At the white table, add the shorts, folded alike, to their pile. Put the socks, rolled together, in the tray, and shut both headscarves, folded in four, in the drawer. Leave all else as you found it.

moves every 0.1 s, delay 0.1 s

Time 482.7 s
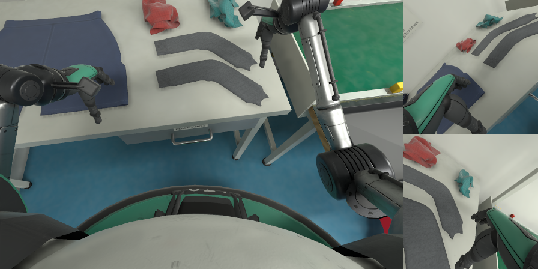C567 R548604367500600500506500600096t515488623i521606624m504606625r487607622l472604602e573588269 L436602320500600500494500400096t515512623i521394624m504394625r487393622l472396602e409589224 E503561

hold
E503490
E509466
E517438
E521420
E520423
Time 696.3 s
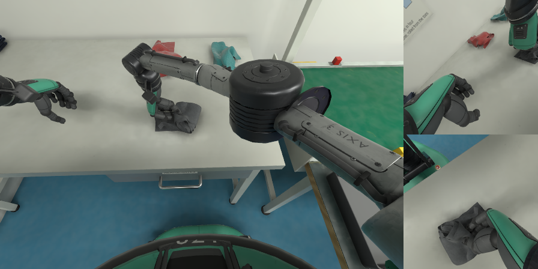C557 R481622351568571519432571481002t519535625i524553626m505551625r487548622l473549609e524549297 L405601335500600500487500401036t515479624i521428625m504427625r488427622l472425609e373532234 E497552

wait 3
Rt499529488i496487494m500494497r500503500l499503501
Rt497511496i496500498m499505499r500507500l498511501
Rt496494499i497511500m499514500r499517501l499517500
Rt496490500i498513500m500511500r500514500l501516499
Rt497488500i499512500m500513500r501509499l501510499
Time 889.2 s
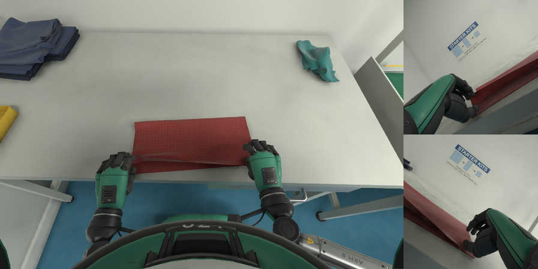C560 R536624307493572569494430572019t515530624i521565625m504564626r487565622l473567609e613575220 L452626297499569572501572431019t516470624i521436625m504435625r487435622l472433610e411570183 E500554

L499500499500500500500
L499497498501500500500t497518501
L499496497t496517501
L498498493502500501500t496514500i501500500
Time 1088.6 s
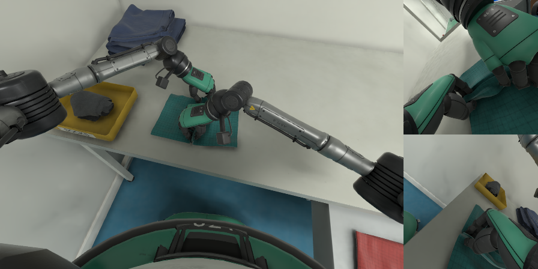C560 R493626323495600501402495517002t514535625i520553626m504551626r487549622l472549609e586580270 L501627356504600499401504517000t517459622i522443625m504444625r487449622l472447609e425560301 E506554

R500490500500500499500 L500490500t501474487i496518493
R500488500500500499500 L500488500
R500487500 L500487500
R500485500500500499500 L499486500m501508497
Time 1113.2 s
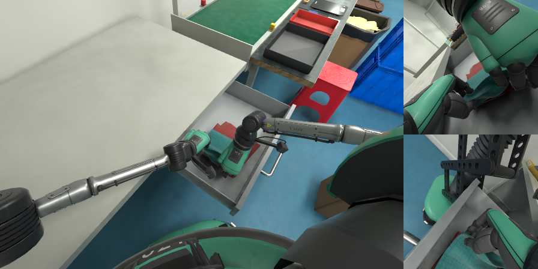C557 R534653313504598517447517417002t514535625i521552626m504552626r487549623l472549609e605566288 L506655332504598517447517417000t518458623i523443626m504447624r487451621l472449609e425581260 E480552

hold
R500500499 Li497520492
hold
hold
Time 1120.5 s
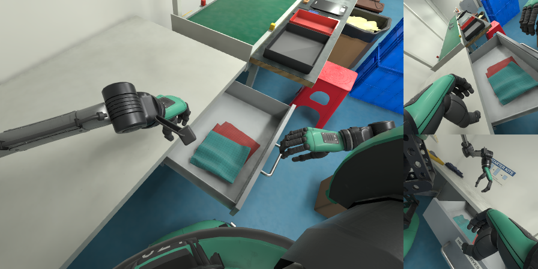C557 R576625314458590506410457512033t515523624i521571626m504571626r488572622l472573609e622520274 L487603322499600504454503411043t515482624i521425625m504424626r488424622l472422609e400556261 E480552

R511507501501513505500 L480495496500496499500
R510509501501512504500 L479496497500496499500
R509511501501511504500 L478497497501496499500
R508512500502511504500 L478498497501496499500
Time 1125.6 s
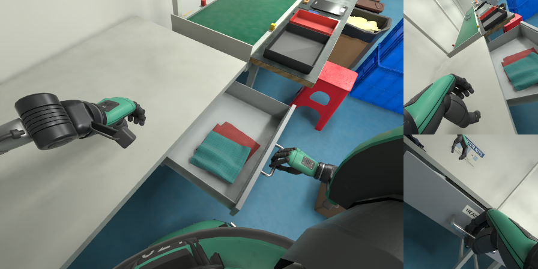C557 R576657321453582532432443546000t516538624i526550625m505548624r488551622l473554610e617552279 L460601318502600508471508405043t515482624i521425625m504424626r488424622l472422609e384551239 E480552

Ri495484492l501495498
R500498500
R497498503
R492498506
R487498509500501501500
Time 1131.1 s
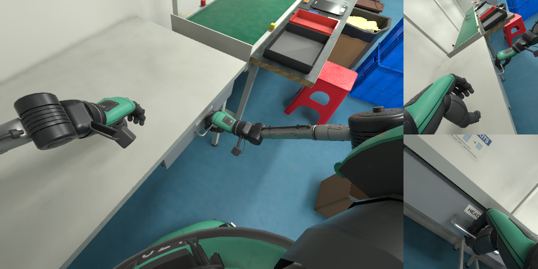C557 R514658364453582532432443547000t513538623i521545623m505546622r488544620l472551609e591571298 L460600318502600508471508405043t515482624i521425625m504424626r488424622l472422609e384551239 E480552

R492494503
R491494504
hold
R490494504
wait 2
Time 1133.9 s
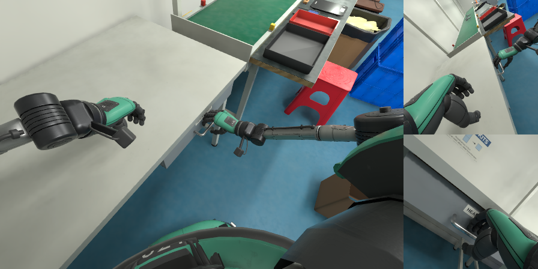C557 R516657363453582532432443546033t515523624i521570625m504572625r488571622l472573609e593570298 L460601318502600508471508405043t515482624i521425625m504424626r488424622l472422609e384551239 E480552

Rm500506502
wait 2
R499495499m500505501
R501491498
R504488496m500504501
R505488495m500502500
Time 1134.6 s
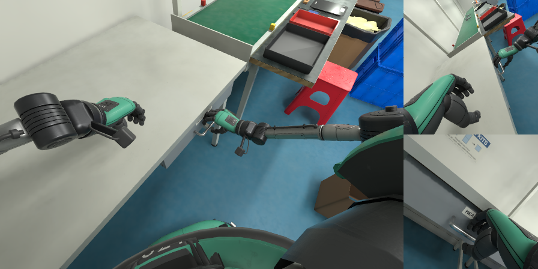C557 R516655363452582533433442546034t515523624i521570625m504575626r488571622l472573609e595569297 L460601318502600508471508405043t515482624i521425625m504424626r488424622l472422609e384551239 E480552

R507487495m500497499
R508485494m500495499
R511484493m500495499
R511483492
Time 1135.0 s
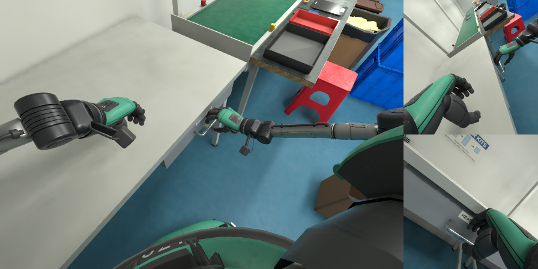C557 R519649360453582532432443546033t515523624i521570625m504573626r488571622l472573609e600565296 L460601318502600508471508405043t515482624i521425625m504424626r488424622l472422609e384551239 E480552

R511481492500501500500
R512479490499501499500
R513478488499502499500
R514476488499503498500
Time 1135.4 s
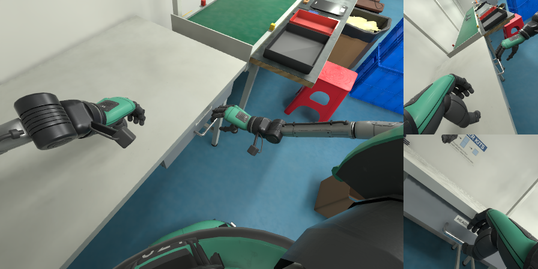C557 R524642357454583532432444547032t515523624i521570625m504571625r488571622l472573609e607559292 L460601318502600508471508405043t515482624i521425625m504424626r488424622l472422609e384551239 E480552

R513476486498504498500
R514475486497504497500
R514475485497504497500
R514474485497505497500
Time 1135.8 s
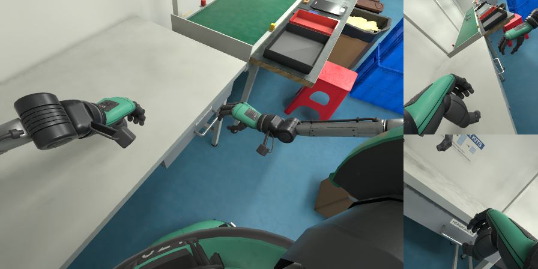C557 R530632351459585533433447552032t515523624i521570625m504571625r488571622l472573609e614550286 L460601318502600508471508405043t515482624i521425625m504424626r488424622l472422609e384551239 E480552

R514474484497505497500
R514475484497505497500
R514476484497506497500
R513476485497506497500
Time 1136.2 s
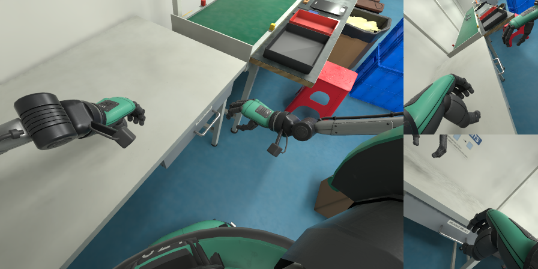C557 R536622345465588532435452559032t515523624i521570625m504571625r488571622l472573609e620538281 L460601318502600508471508405043t515482624i521425625m504424626r488424622l472422609e384551239 E480552

R512478485497505497500
R511480487497504497500
R507488492498503498500e503485490
Re502497494
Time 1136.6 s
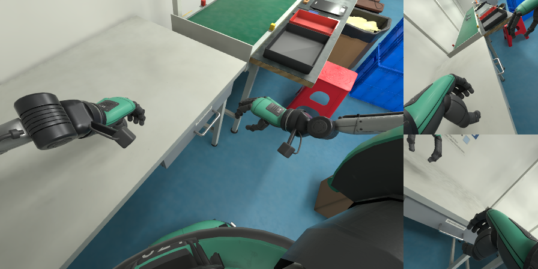C557 R541614339471591531437457565032t515523624i521570625m504571625r488571622l472573609e622525276 L460601318502600508471508405043t515482624i521425625m504424626r488424622l472422609e384551239 E480552

R500499500
hold
hold
E506498
E524495
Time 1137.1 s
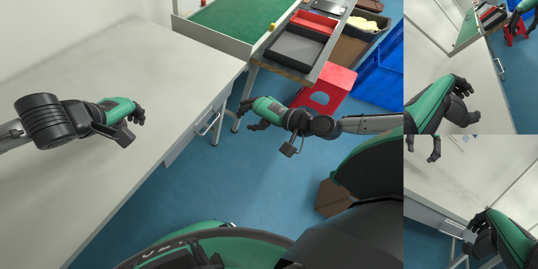C557 R541613339471591531438458566032t515523624i521570625m504571625r488571622l472573609e623524274 L460601318502600508471508405043t515482624i521425625m504424626r488424622l472422609e384551239 E480552

E552490
E584484
E615479
R500500500 E641474
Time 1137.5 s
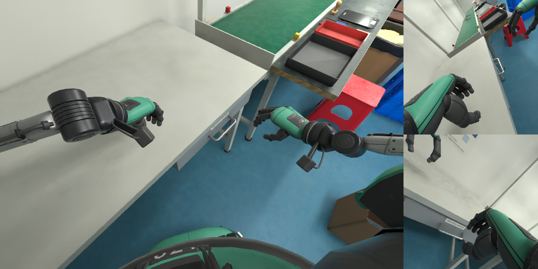C555 R557614331476591535449458575032t515523624i521570625m504571625r488571622l472573609e628525254 L474601323504600508457508410043t515482624i521425625m504424626r488424622l472422609e387551257 E489550

E659470
E670468
E671468
E664469
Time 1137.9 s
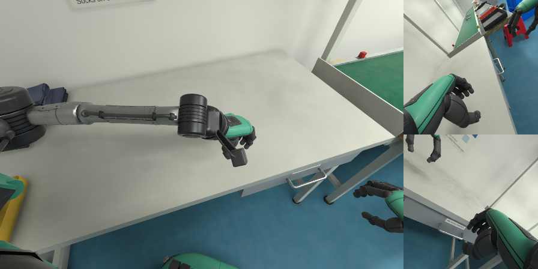C548 R603616281500591542500458591032t515523624i521570625m504571625r488571622l472573609e618527178 L530603321507600504414508450043t515482624i521425625m504424626r488424622l472422609e421553316 E523543

E648472
E624477
E594483
E559489
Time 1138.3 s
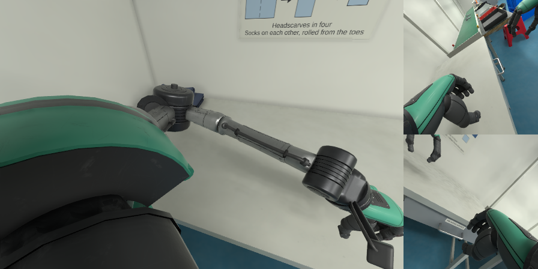C539 R613619210525591534554458573032t515523624i521570625m504571625r488571622l472573609e564530117 L578606285508600499401508511043t515482624i521425625m504424626r488424622l472422609e487557346 E560537

hold
hold
hold
hold
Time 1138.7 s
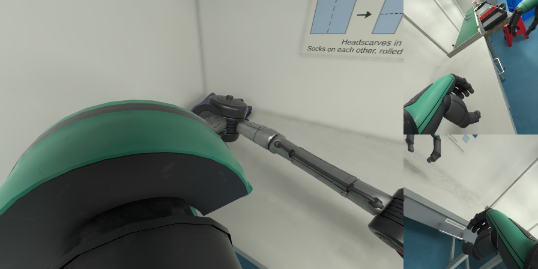C536 R606620187531591528567458561032t515523624i521570625m504571625r488571622l472573609e540532107 L587607268508600497405508531043t515482624i521425625m504424626r488424622l472422609e510558346 E571534

hold
hold
hold
hold
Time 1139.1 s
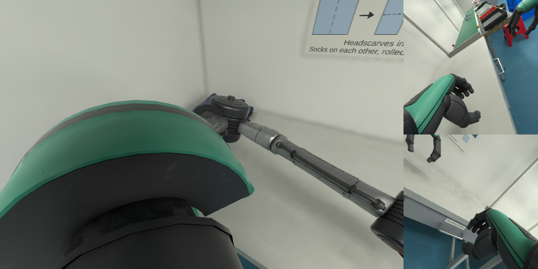C536 R606620187531591528567458561032t515523624i521570625m504571625r488571622l472573609e539532106 L588607268508600497405508531043t515482624i521425625m504424626r488424622l472422609e511558346 E572534

hold
hold
hold
hold
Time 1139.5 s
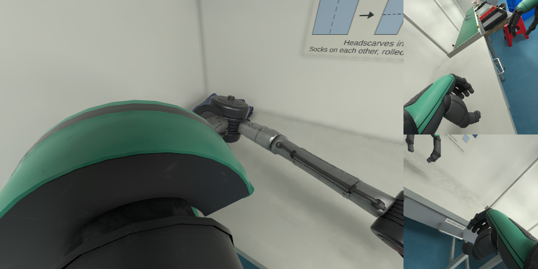C536 R606620187531591528567458561032t515523624i521570625m504571625r488571622l472573609e539532106 L588607268508600497405508531043t515482624i521425625m504424626r488424622l472422609e511558346 E572534

done
